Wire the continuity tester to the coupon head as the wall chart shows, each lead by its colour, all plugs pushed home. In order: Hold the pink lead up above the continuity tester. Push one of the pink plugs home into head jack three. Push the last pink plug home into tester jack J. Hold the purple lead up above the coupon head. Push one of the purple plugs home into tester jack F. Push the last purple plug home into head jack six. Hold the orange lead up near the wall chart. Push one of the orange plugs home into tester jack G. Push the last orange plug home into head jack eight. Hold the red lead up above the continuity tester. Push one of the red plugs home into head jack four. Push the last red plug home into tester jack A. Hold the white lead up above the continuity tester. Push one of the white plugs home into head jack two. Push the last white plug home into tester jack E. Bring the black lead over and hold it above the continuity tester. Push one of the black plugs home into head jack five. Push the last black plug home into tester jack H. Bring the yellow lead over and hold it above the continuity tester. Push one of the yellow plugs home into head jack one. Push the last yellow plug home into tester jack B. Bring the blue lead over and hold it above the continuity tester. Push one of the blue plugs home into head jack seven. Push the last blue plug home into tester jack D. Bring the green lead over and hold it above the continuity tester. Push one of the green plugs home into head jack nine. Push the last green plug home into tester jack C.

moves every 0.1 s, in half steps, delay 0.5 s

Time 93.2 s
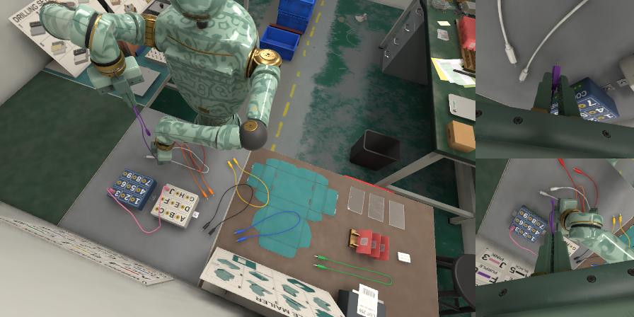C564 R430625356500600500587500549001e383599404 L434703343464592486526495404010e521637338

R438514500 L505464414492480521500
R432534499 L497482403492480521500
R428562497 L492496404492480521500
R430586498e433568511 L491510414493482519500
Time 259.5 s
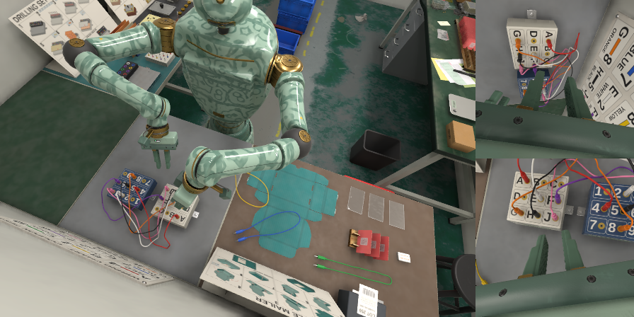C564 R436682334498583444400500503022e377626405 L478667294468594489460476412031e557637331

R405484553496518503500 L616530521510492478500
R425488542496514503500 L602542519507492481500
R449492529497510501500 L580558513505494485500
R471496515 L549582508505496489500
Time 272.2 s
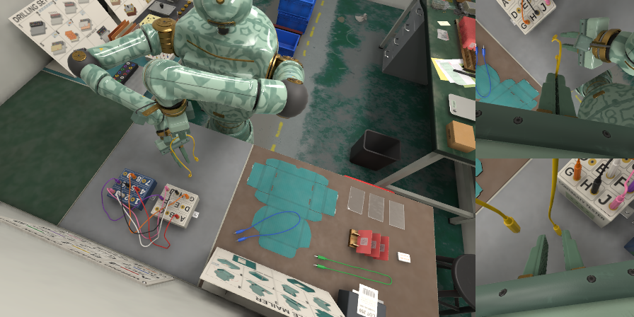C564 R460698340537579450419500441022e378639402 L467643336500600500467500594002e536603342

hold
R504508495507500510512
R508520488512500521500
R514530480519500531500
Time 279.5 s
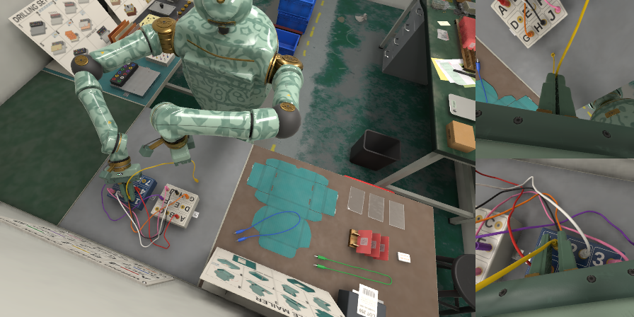C564 R413704304510575435401499484010e377645403 L465666327500600500467501594002e536618336

R502502501
R502498501
R502494501
R502492501
hold
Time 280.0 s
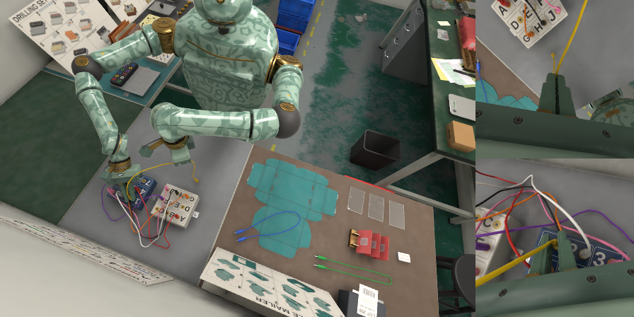C564 R413704304510575435401499484010e376645403 L465666327501600500467501594002e536618336

hold
R501492503498500499511
hold
hold
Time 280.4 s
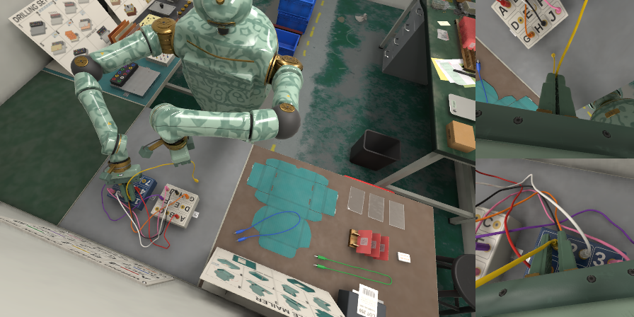C564 R413704304510576436401500484010e377644403 L465667326501600500467500594002e536618336

hold
R498492508
R497476521
R496454536
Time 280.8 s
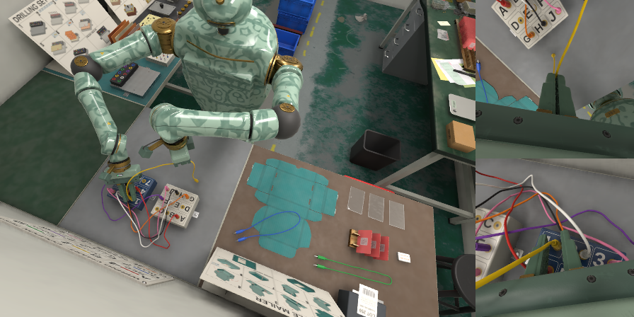C564 R413703304511576436401500484021e376644403 L465666326501600500467501594002e536618336

R493434552
R495428566
R506436578502498501500
R523454588503494499500
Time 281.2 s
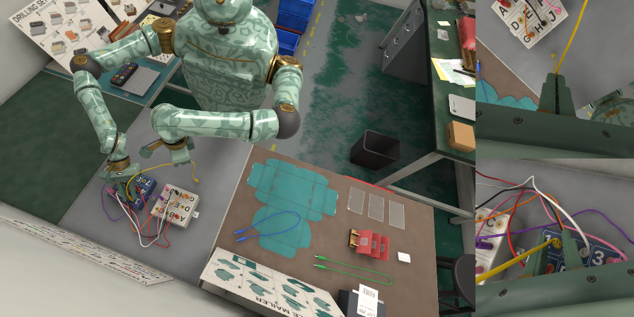C564 R413701306510576436401500484021e375642405 L465667326501600500467500594002e536618336

R545476594503492499500
R556492597503492499500
R563496598503490499500
R565498592503488499500
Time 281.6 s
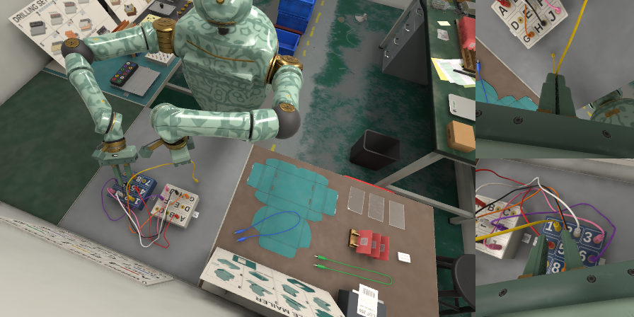C564 R412687320510576436401499484021e368634417 L465667326501600500467500594002e536618336

R568500581504488502500
R576506560504488502500
R583512534503488499500
R591518507503488499500
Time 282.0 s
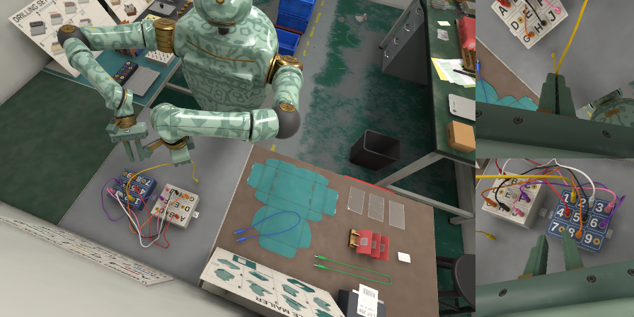C564 R423683341514576437403500477021e364633427 L465667326501600500467500594002e536618336

R599522482504486502500e553498397
R597528468502486501500e560502400
R586534463502488501500
R564536468
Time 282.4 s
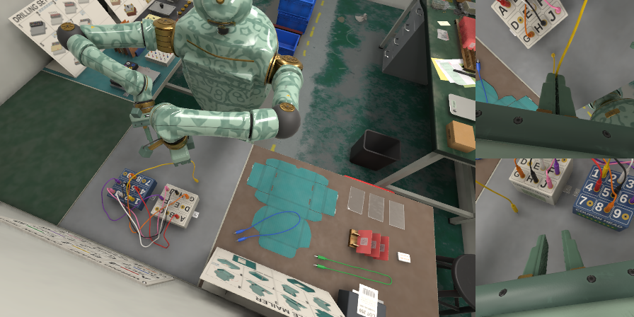C564 R441685354520577440405500468021e366632423 L465666326501600500467501594002e536618336

R538534476501496498500
R516524485
R504512495
hold
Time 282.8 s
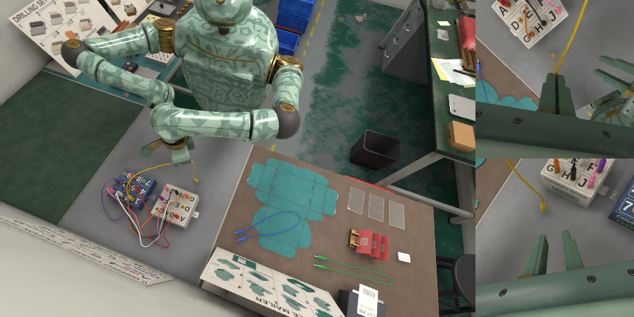C564 R461692347524579444408499460021e378633402 L465666326501600500467501594002e536618336

hold
hold
R500516485504500497513
R503534470508500493500
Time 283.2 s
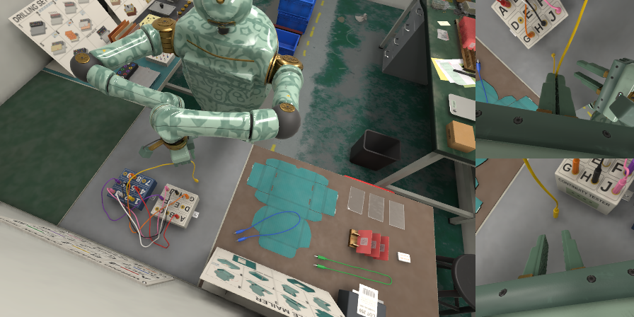C564 R464696344526579444409500459021e383637397 L465667326501600500467501594002e536618336

R508550460511500490500
R510554454512500488500
R514544456511500492500
R518532462504500495500
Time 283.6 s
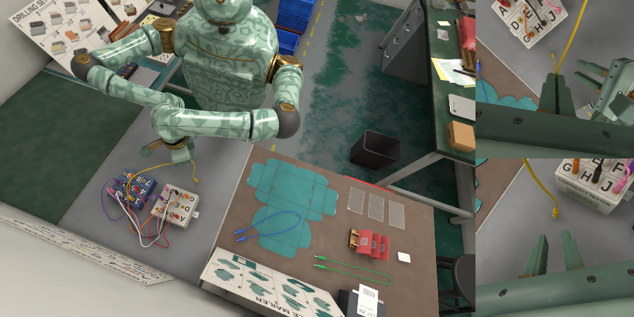C564 R464698343526579445409502459030e383638396 L465666326501600500467501594002e536618336

R520522467501500498500
R519516474
R512508484
R504502495
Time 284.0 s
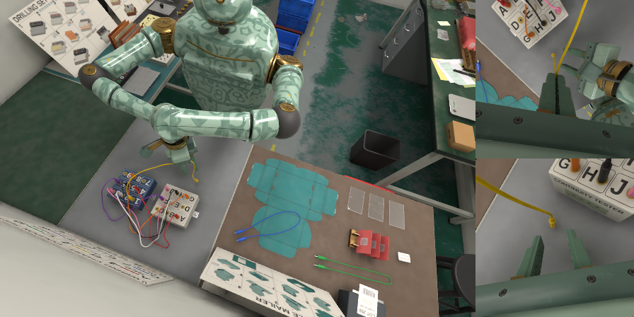C564 R467709332532582452409512460034e387646393 L465667326501600500467501594002e536618336

hold
hold
R500500500500500500466
hold
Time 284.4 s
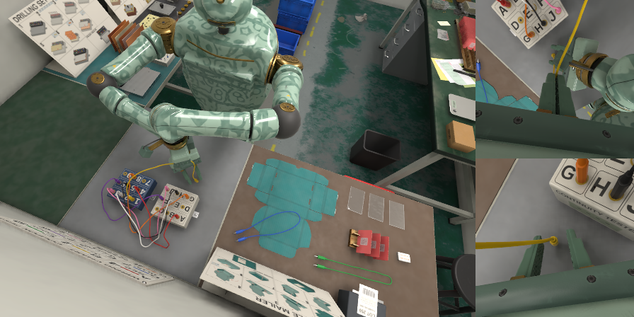C564 R471712327533582453409513460034e392649389 L465667326501600500467501594002e536618336

R501498503
hold
hold
hold
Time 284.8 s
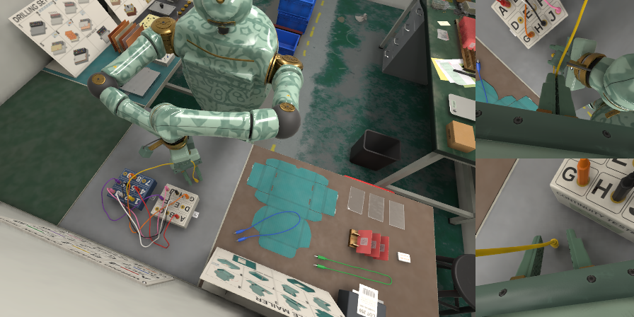C564 R470712327533582453409513460026e392649389 L465667326501600500467501594002e536618336

R498474499 L506486487498500504500
R497446496499502502500 L508470468495500506500
R494422493496504503500 L499448451490500511500
R490408489496506505500 L483434437484500515500
R483402483496508505500 L470436422481500518500
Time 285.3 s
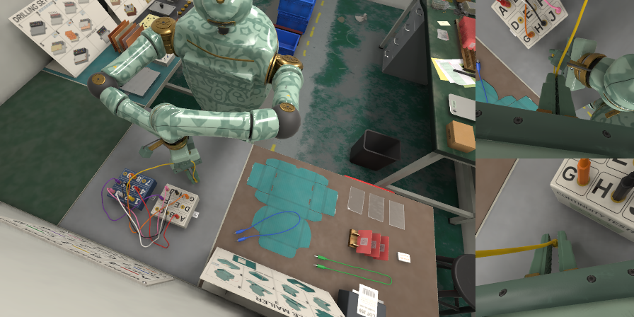C564 R470712327533582453409513460011e392649389 L465667326501600500467501594002e536618336

R482406478493510506500 L465452413479500521500
R476424467493510506500 L457482407477500525500
R468444450495508506500 L447506405476500524500
R459466432496508505500 L440512406476500524500
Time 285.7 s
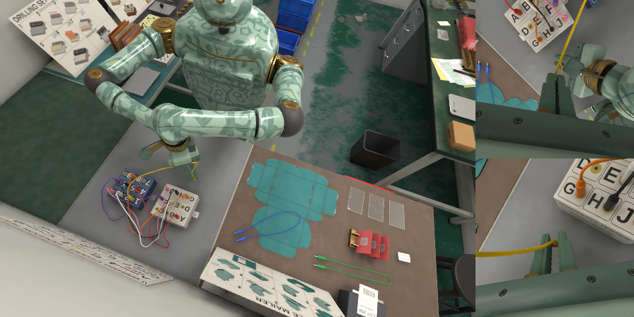C564 R469700326531581450408511461011e391639390 L465658318494600495467503594002e537613337

R451484420494508504500 L437502413476500524500
R448494414493508506500 L439480423478500523500
R447498416493508506500 L440466434481500522500
R453510425494506504500 L447478453483500517500
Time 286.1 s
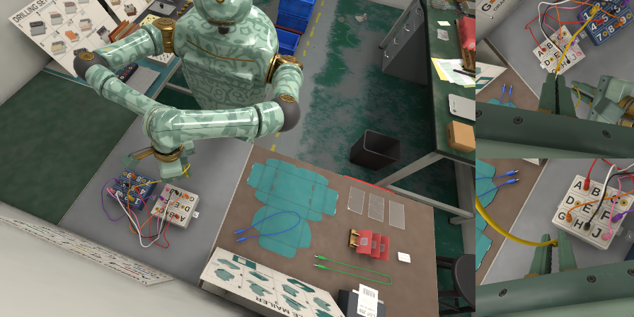C564 R464680318523580445405505468011e391628390 L456651296478595478465513593002e532615338

R464524441494504504500 L454504470487500509500
R479544466 L461536488493500506500
R492562489 L468558503
R498562499 L471556511
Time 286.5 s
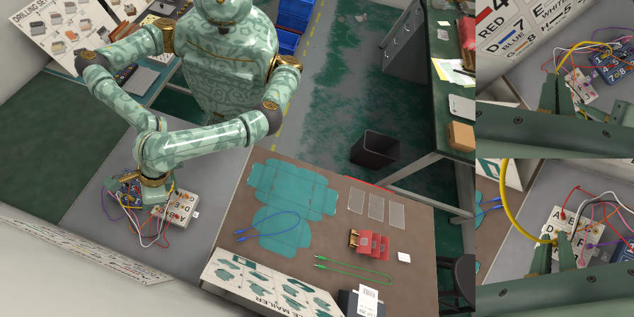C564 R453678300517579441404501473011e395629387 L443648279463586465463521590002e519620341

R502550501 L474542512
R501528503 L484522510
hold
hold
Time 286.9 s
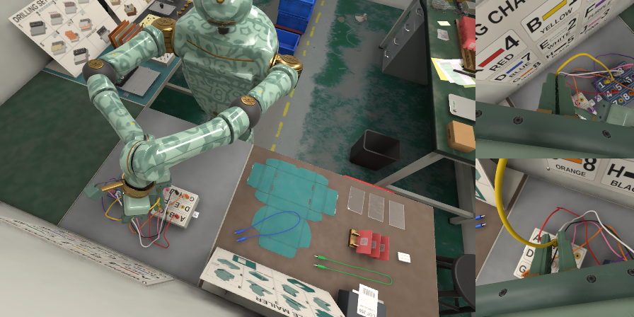C564 R447685292515578439403499475011e398636385 L435653275459582460462524589002e510625344

hold
hold
R505508504
R507516508502502501500
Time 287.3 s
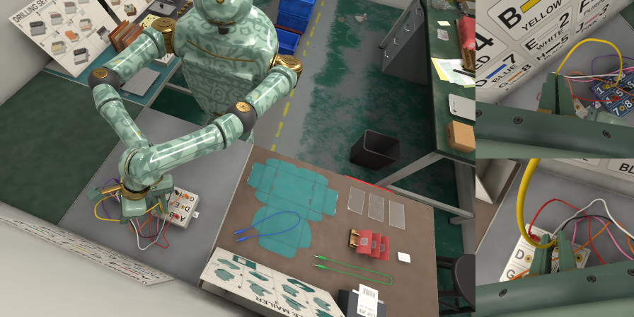C564 R447694291515577439403499475011e398640384 L431661277459582460462524589002e508628345

R506518507
R503516504
R501516503
R501514503
hold
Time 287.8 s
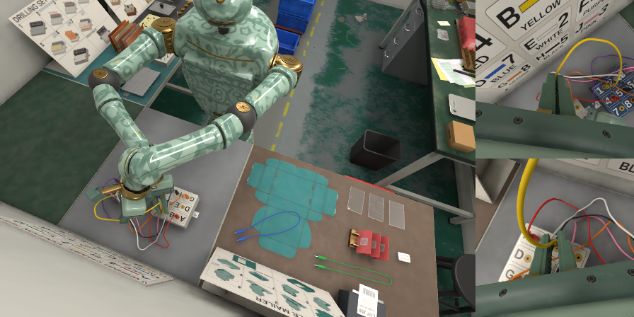C564 R448696292515578439403499476011e398640384 L431661277459582460462524589002e508628345

R501506503
hold
hold
R501508503 L499498502500500500528
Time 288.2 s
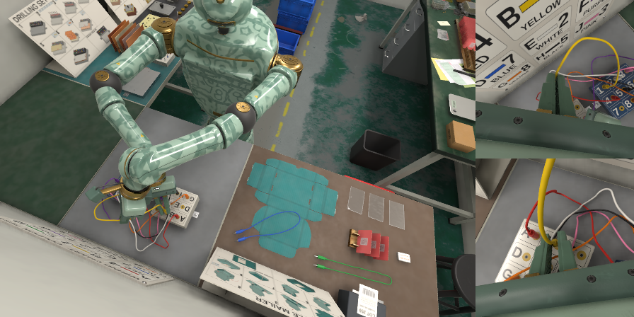C564 R448699292514578439403499476011e399642384 L431661277459582460462524589002e508628345

R502512501
R502516501
R501518503
R501522503 L501500498
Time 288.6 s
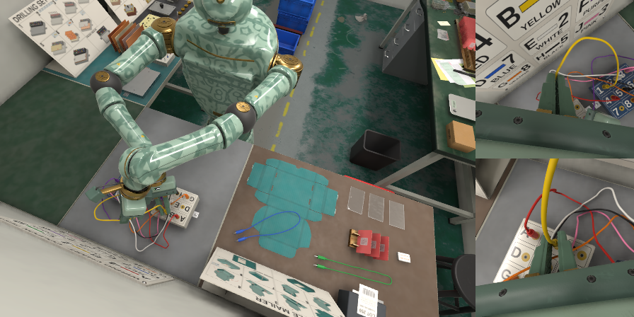C564 R448699292514578439403499476011e399642384 L431661277459582460462524589003e508628345

R501524503503498499500 L501498498
R502524501 L505486504
L511472510
L515462511
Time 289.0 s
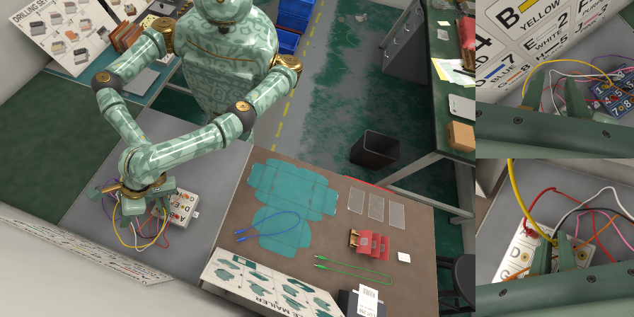C564 R448700292514577438403499476011e399643384 L431660277459582460462524589030e508628345

R501514503 L515460511
R501508503 L514460513
R501502503 L514466513
R501498503 L507478508
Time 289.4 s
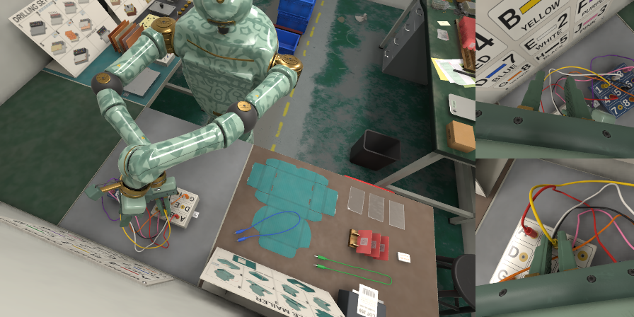C564 R448702292515577438403499475011e399644384 L433656279459582460462525589030e511626344

R501494503
hold
L501498503
hold
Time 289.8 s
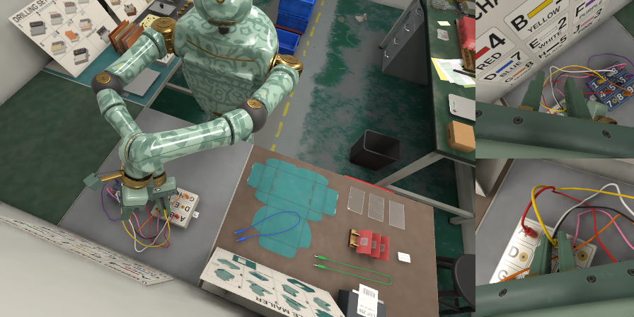C564 R448702292515578439403499475011e399644384 L435649281459582460462524589030e516621342

hold
hold
hold
hold
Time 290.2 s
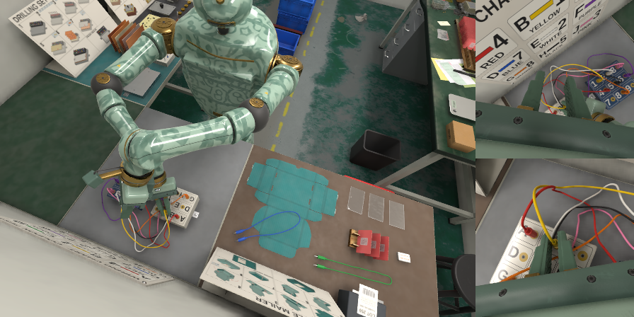C564 R448702292515578439403499475011e399643384 L435648281459582460462524589030e516621342

L502498505
hold
L501498503
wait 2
R501494503500500500510
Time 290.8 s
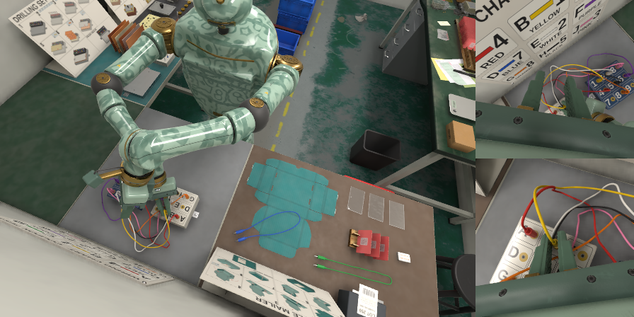C564 R448702292515578439403499475011e399643384 L435648281459582460462524589030e516621342

hold
hold
hold
R498490508e491500505 L513500501501498498500
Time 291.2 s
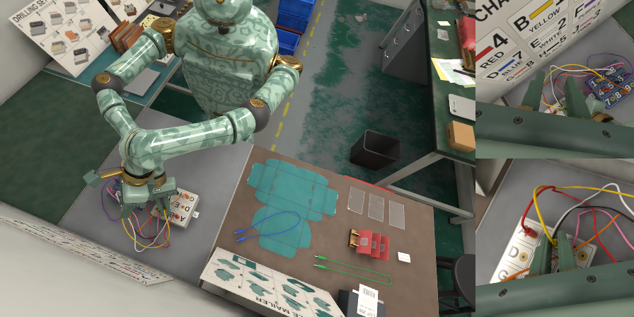C564 R448702292515578439403499475011e399643384 L435648281459582460462524589030e516621342

R497470521 L537504502504498497500
R491450538 L570510502506498496500
R487432556 L598518504508496493500e592504464
R478432571500504500500 L615524505511494490500e598508469
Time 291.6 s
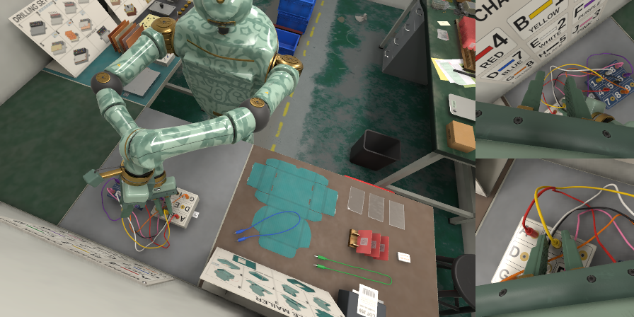C564 R448701293515578439403499475021e399643384 L435648281459582460462524589030e516621342

R459446582501510498500 L619528505514494489500
R441462585503516499500 L622528504514494489500
R427474585502520501500 L624528505514494489500
R420480586502524501500 L624528503514494489500
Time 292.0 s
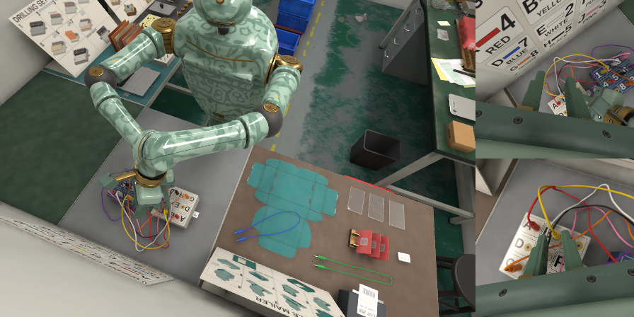C564 R446691300515578439403499475021e392637389 L449651282463585462461522589030e531621336

R416482585503526499500 L622528504514494489500
R415484584503526499500 L622526504514494489500
R414484585503526499500 L624526505514496489500
R415484586503528499500 L624528505514496489500
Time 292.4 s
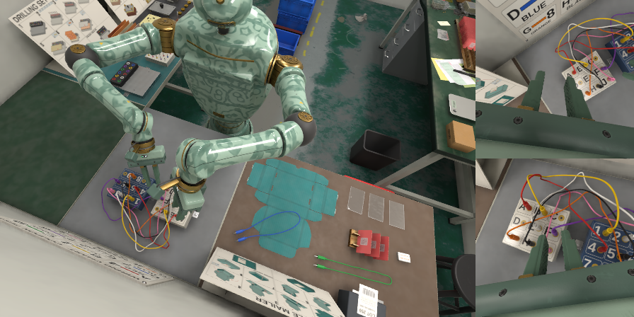C564 R434682318508578438401499486021e378630403 L475657282471590469458517589030e553622333

R416484585502528501500 L622528504513494486500
R423484579502524501500 L623526502513494486500
R433486568503520499500 L623526502514494489500
R450492550503516499500 L622528504514494489500
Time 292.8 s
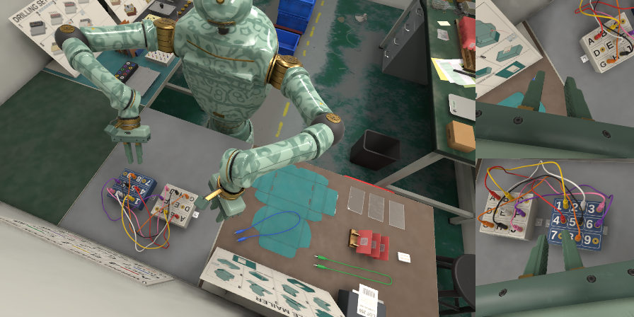C564 R416678336497578438400500505021e367628422 L501663283479595477455512589030e572624335

R471496528502510501500 L622528504512494488500
R488498512 L623526502512494488500
L623526502514494489500
R499498502500502500500 L614534502511494490500
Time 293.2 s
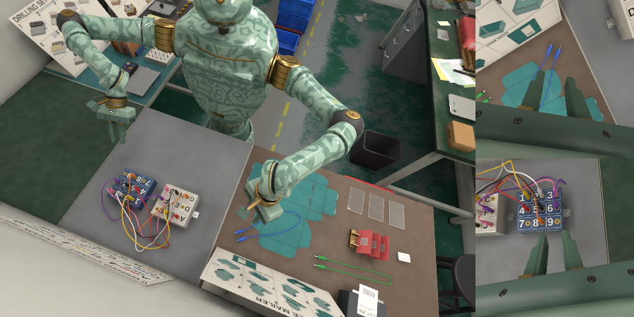C564 R399675353487578439403501522021e361630443 L528669284487598485452507588030e587626341

L594548502509496491500
L567568503507496494500
L537592502504498495500
L516600499
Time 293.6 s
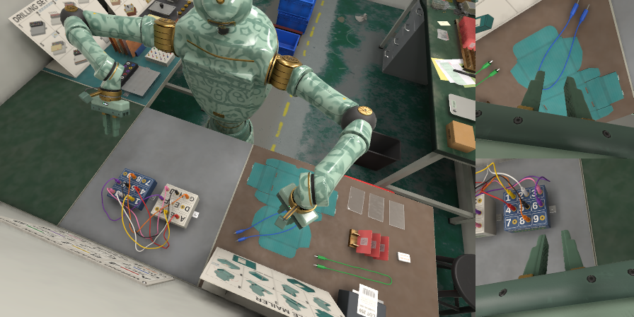C564 R395675356484579441404500527021e361631448 L557676285496600496448502586030e597628347

L504592500
L500568500
L499538502499500502500
L499516502
